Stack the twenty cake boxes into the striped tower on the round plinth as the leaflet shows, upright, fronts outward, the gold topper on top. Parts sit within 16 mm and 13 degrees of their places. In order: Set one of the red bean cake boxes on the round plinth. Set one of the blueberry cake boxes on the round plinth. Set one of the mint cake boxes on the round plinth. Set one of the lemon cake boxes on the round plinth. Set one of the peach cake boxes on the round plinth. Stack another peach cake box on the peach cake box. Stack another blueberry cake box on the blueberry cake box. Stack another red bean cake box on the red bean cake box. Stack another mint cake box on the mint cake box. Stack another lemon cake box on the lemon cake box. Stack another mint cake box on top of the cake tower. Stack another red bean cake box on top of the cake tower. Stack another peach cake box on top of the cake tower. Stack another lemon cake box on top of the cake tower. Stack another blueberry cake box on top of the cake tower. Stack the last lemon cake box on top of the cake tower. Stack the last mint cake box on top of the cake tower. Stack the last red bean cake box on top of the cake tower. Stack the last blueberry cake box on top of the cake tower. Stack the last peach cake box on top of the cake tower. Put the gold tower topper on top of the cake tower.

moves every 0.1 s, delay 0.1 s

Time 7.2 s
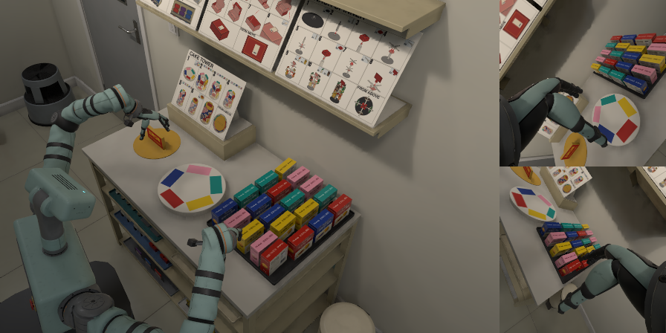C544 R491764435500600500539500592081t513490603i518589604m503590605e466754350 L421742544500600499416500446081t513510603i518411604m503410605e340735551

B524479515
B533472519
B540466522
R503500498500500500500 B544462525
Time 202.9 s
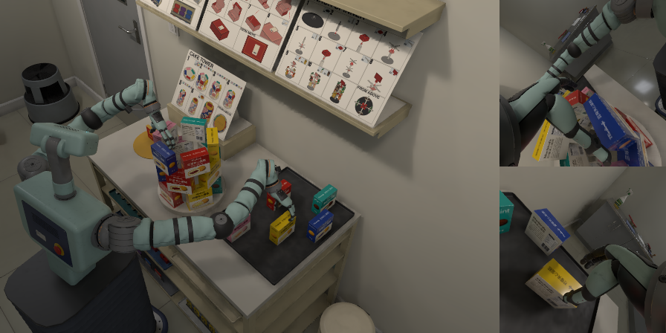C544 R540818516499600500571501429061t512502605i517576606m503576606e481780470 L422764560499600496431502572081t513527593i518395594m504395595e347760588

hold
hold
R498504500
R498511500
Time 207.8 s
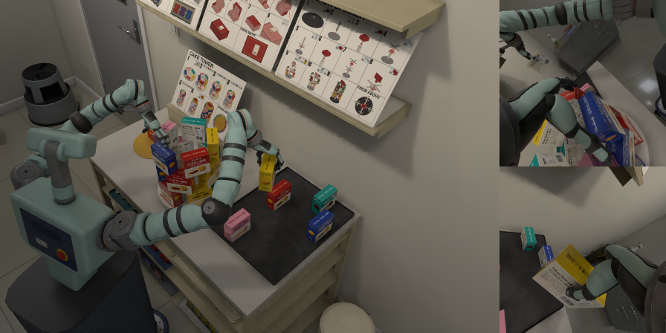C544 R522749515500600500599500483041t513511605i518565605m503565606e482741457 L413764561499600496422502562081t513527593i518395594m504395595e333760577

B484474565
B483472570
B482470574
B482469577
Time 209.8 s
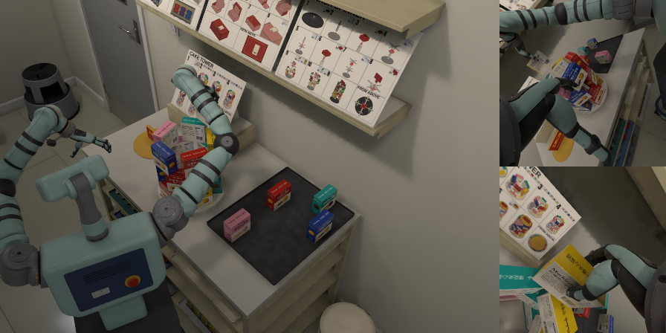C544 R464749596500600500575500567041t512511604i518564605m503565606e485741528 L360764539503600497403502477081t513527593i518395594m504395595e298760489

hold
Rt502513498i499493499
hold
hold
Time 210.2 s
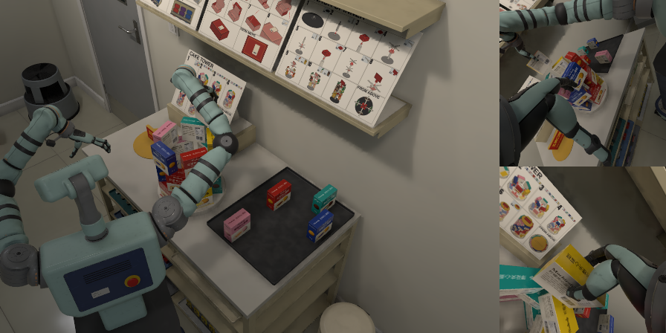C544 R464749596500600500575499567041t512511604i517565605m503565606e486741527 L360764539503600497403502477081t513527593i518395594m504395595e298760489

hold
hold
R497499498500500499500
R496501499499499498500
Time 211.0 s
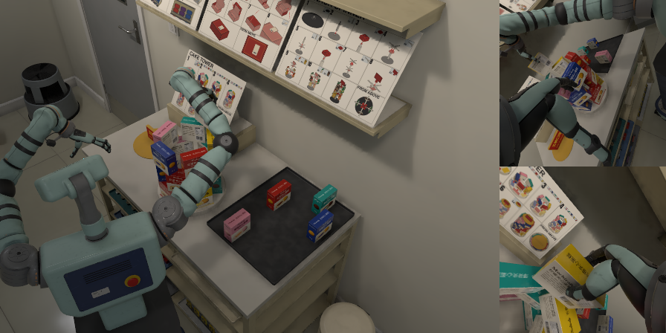C544 R462752597503600500574498567041t513511604i517565605m503565606e486741527 L360764539503600497403502477081t513527593i518395594m504395595e298760489

R500504498t500514498
R499501498t500510499i500494499m500495499
R499500498t500503500i500498500m500498500
Rt500499500i500501500m500501500
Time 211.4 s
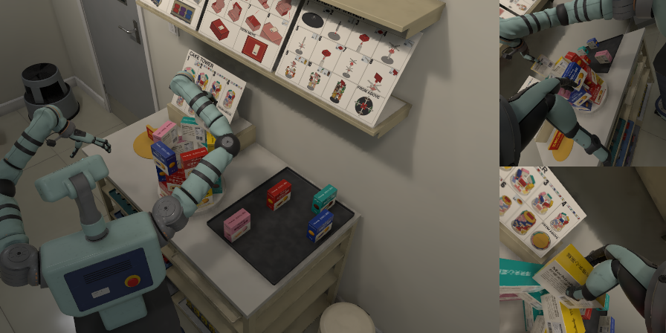C544 R462755597503600500574498568041t513511604i517565605m503565606e487742527 L360764539503600497403502477081t513527593i518395594m504395595e298760489

Rt500499500i500501500
Rt500498500i500502500m500502500
Rt500498500i500502500m500503500
Rt500495500i500506500m500508500
R499498498t500493500i500509500m500509499
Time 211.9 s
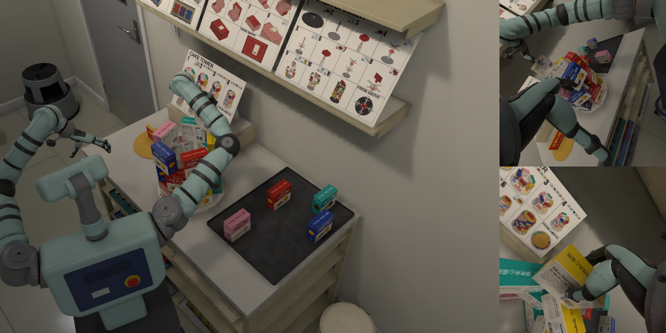C544 R462756597503600500574498568047t513508604i517567605m503568606e487743527 L360764539503600497403502477081t513527593i518395594m504395595e298760489

R499497498t500495500
R499495498
R499488498i501501500m500501500
R499478498
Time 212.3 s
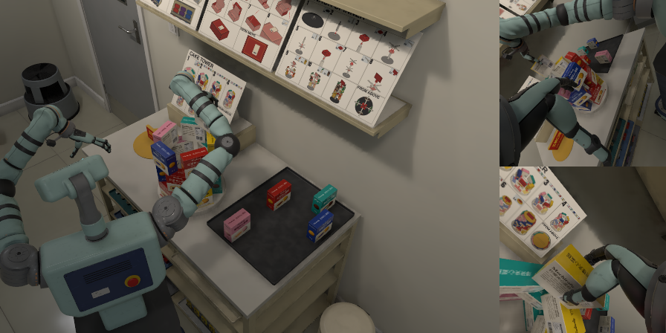C544 R462755597503600500574498568061t513503605i517576605m503576605e486742527 L360764539503600497403502477081t513527593i518395594m504395595e298760489

R499474498
R499475498
R500480497e490488502
R499486497e493490499
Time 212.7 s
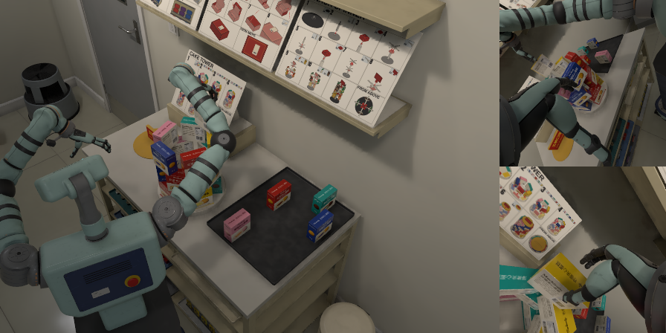C544 R462745597503600499574498568061t513502604i518576606m503576605e482737528 L360764539503600497403502477081t513527593i518395594m504395595e298760489

R499492498e495495501
hold
R500498498
hold
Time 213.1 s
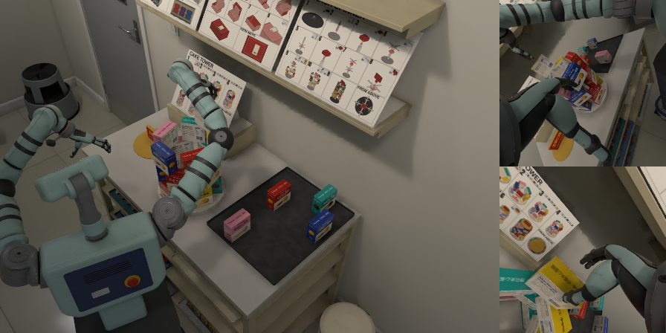C544 R462742597503600500574498568061t513502604i518576606m503576605e481736527 L360764539503600497403502477081t513527593i518395594m504395595e298760489

hold
hold
B498500502
B489498510
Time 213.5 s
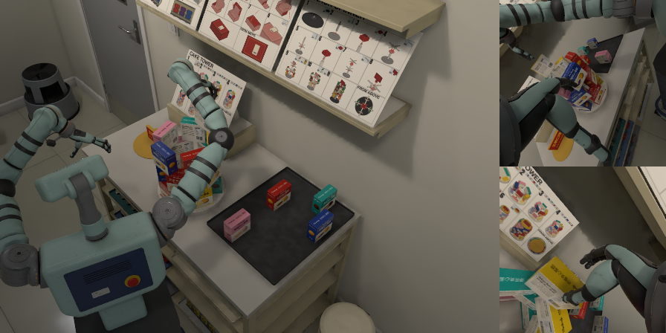C544 R462743597503600500573498568061t513502604i518576606m503576605e482736527 L360764539503600497403502477081t513527593i518395594m504395595e298760489

B475494523
R502495492500500500500 B461490535
B452488543
R503496492 B448487547
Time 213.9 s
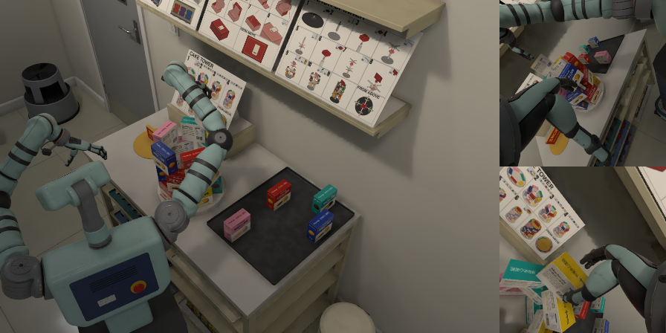C544 R456742590503600499566498575061t513502604i518576606m503576605e483736522 L360764522503600497405502468081t513527593i518395594m504395595e303760466

B451487546
B458489539
B471493527
B486497513
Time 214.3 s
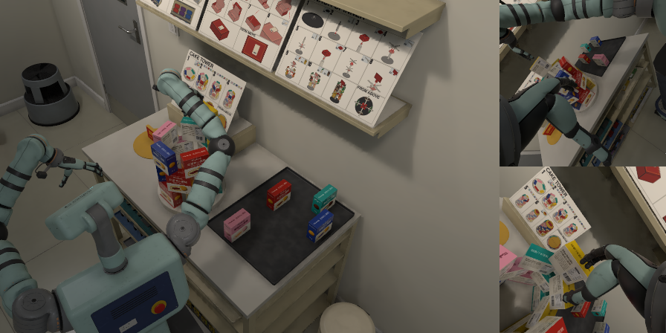C544 R450742580503600500558498581061t513502604i518576606m503576605e482736519 L362764503503600498409502458081t513527593i518395594m504395595e310760445

hold
hold
hold
hold
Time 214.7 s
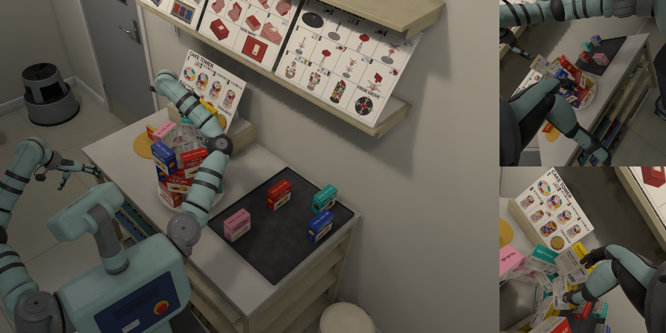C544 R447743582504600500557498582061t513502604i518576606m503576605e482736518 L360765503504600497410502456081t513527593i518395594m504395595e312760440

hold
hold
hold
hold
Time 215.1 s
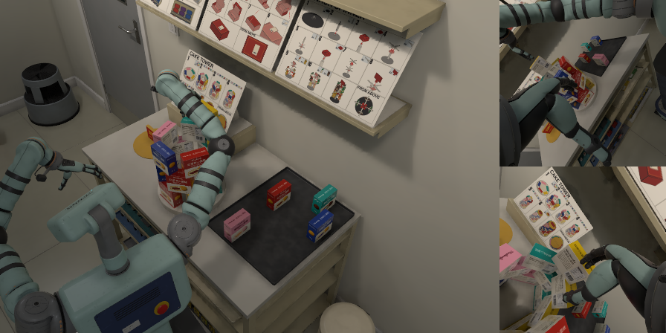C544 R449742580503600500557498582061t513502604i518576606m503576605e482736517 L362764502503600498410502456081t513527593i518395594m504395595e312760440

R506498497501502501500 L499499499
R518498493503505504500
R534497489505509507500
R548497487506513510500
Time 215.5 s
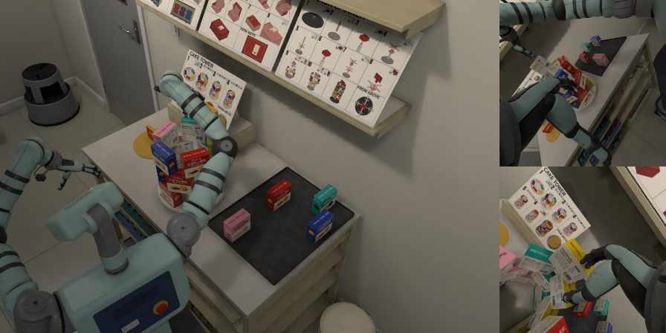C544 R456742579498600504563498577061t513502604i518576606m503576605e490737515 L361764502503600498410502456081t513527593i518395594m504395595e312760440

R556498486506517511500
R558498485505519511500
R559499485504521510500
R557499486503521509500
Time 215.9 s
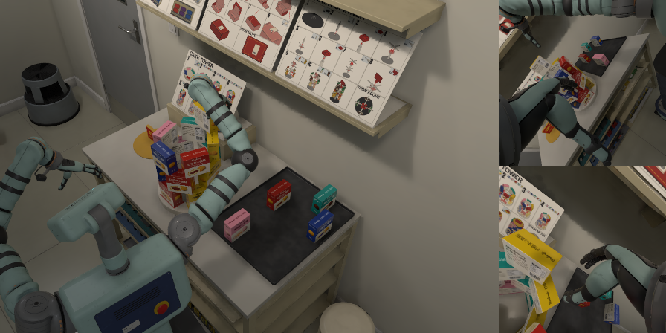C544 R478742575485598514580504560061t513502604i518576606m503576605e502742508 L362764502503600498410502456081t513527593i518395594m504395595e312760440

R548498488502518506500
R538498489501514504500
R533498491501513503500
R538498490501515503500
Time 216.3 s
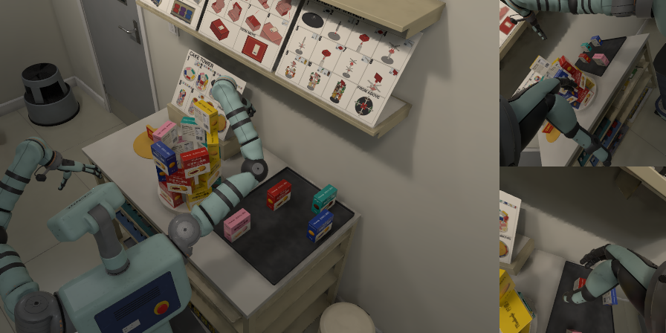C544 R500743571479595522592512536061t513502604i518576606m503576605e511747501 L361764502503600498410502456081t513527593i518395594m504395595e312760440

R548498487501519503500
R556503485501522502500e510496482
R558511484501523501500e512495478
R558524485501524500500e513495474
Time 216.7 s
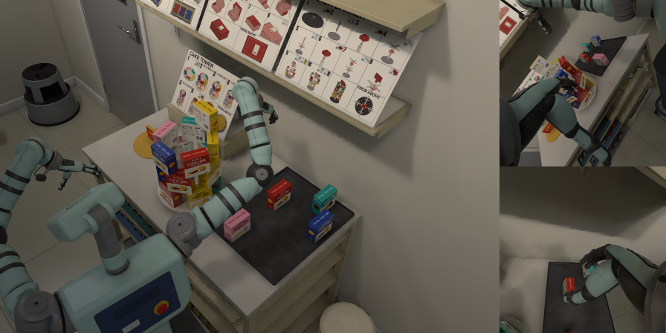C544 R524745566484594529599515506061t513502604i518576606m503576605e516746493 L361764502503600498410502456081t513527593i518395594m504395595e312760440

R558539485501524499500e513496471
R558550485501523497500
R558556486501523496500
R558559487500523496500
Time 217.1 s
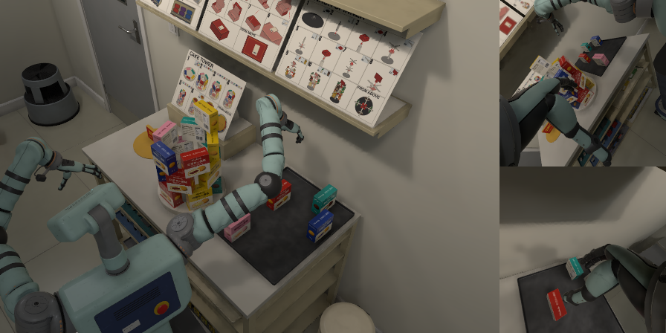C544 R547763562496594534596513475061t513502604i518576606m503576605e521745483 L361764502503600498410502456081t513527593i518395594m504395595e312760440

R557561486500523495500
R553560486500522493500e499510512
R547559488500520493500e496513521
R539556490500517494500
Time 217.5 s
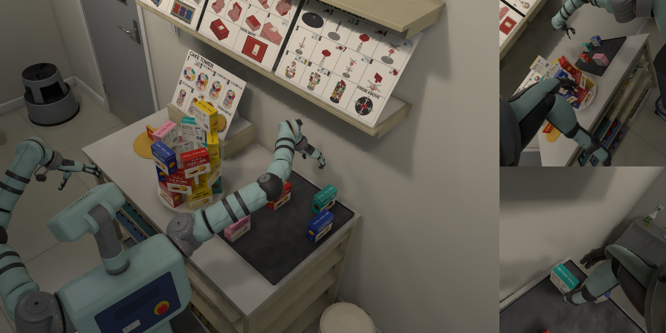C544 R575794556516593532581506441061t513502604i518576606m503576605e521749486 L361764502503600498410502456081t513527593i518395594m504395595e312760440

R531550492500514494500
R522541494500511495500
R514530496500507496500
R507522497500504497500
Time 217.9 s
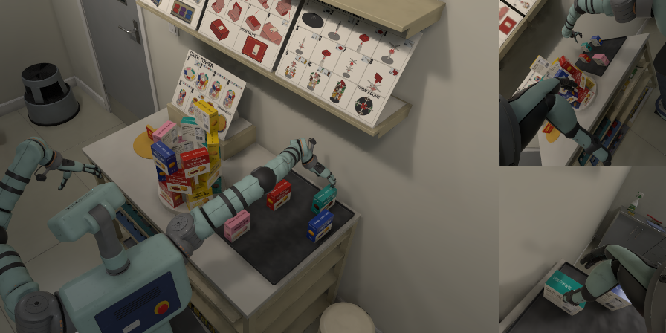C544 R586813554528592528570500429061t513502604i518576606m503576605e515754499 L361764502503600498410502456081t513527593i518395594m504395595e312760440

R502515497
R499507497500501500500
R498502498
hold
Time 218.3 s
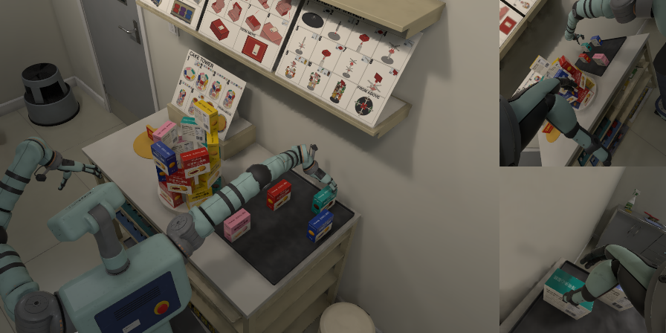C544 R587818554530591528569500427061t513502604i518576606m503576605e513756502 L361764502503600498410502456081t513527593i518395594m504395595e312760440

hold
hold
hold
R499504497
R500511497501500500500
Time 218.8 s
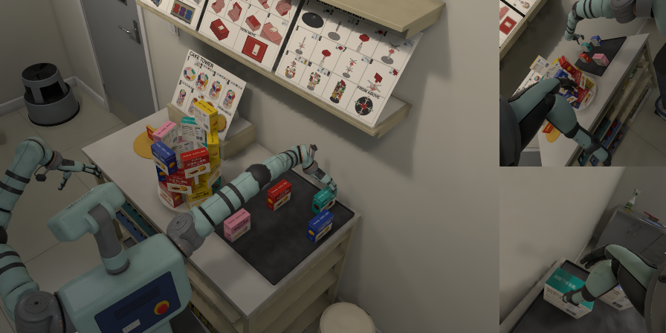C544 R587818554529592527569500427061t513502604i518576606m503576605e513756503 L361764502503600498410502456081t513527593i518395594m504395595e312760440

R500520497
R499526498t500503500i500498500m500497500e494516512
R499525498t500509500i500492500m500492500e496517508
R500521497t500512500i500489500m500488500
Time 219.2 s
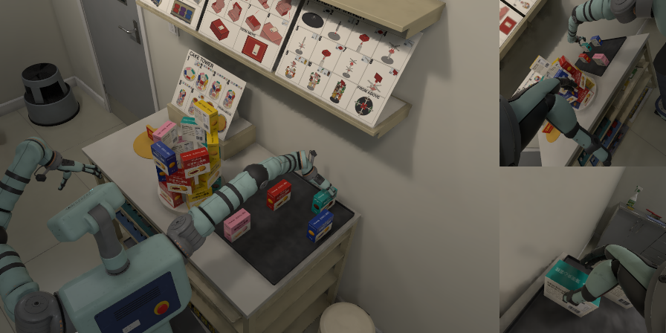C544 R587828554530591528569500427058t513504604i518575606m503575605e511762507 L361764502503600498410502456081t513527593i518395594m504395595e312760440

R499513498t500503500i500499500m500499500
R499507498t500512499i499493499m500496499
Rt501522496i499487498m500494498
Rt502530493i499481497m500490498
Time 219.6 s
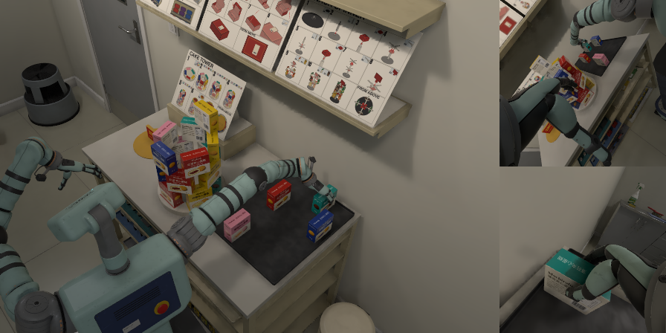C544 R587835553529591528569500427043t513512604i518567605m503568605e510765509 L361764502503600498410502456081t513527593i518395594m504395595e312760440

Rt502527493
Rt502528492i500480496m501488498
Rt502524493i500483496m501490498
R499496498t501521495i500485497m501491498
R499491499t501518496i500487498m500492499
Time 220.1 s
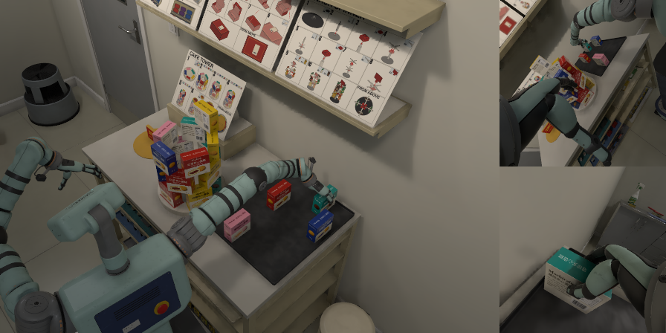C544 R587834553529591528569500427040t513514604i518566605m504566605e510765509 L361764502503600498410502456081t513527593i518395594m504395595e312760440

R499478499t501516497i500490499m500494499
R499463498t501514498i500491499
R499447497t501512498i499492499m500495499
R498436498500499500500t500511498i499493499
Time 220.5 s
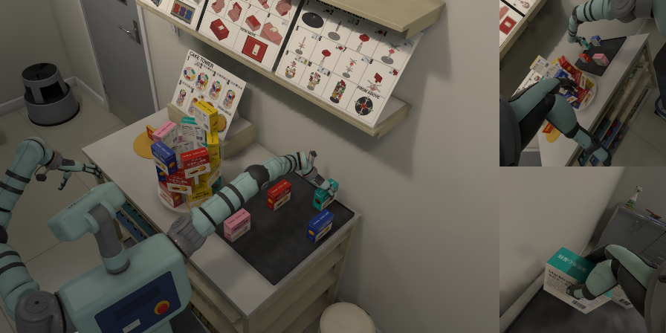C544 R587820554529591528569500427041t513513604i518566605m504567605e513756503 L361764502503600497410502456081t513527593i518395594m504395595e312760440

R495431498500497500500
R489432499501494500500t501514498i500491499
R477432501501487500500t501517497i500490498m500494498e509474466
R465431503500479500500t501519496i500489498
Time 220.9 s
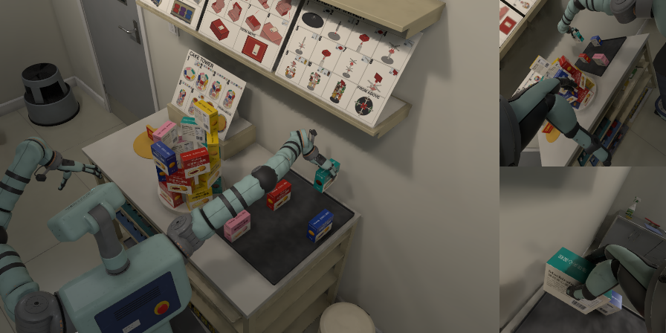C544 R584794554527591530574501432041t513513604i518566605m503567605e518749493 L361764502503600497410502457081t513527593i518395594m504395595e312760440

R455429505500473500500
R449429506501469501500m500494499
R447430506501468501500e502491476
R447432506500468500500e501496488
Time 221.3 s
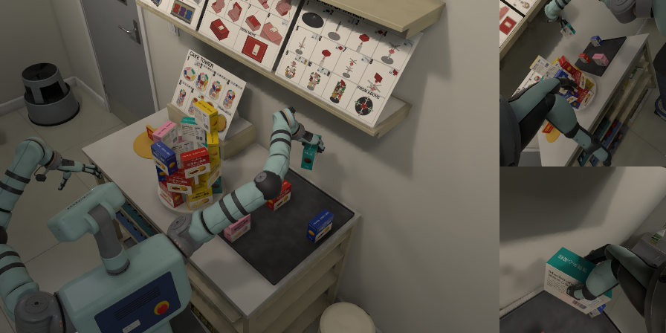C544 R560760557511591540596500473040t513514604i518566605m503567605e520737473 L361764502503600497410502457081t513527593i518395594m504395595e312760440

R448436507500467500500
R447441507500467501500t502517497m500493499
R446450507500467501500
R446459508500467501500
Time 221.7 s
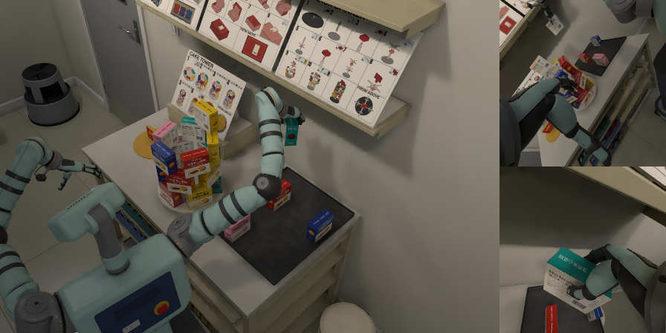C544 R540737559494591540599500515040t513514604i518566605m503567605e519736473 L361764502503600497410502456081t513527593i518395594m504395595e312760440

R446470508500467501500e497504520
R446479508500468501500e497507521
R446488508500467501500t501516498i500490499m500494499e497508520
R446495508500467501500e497509521
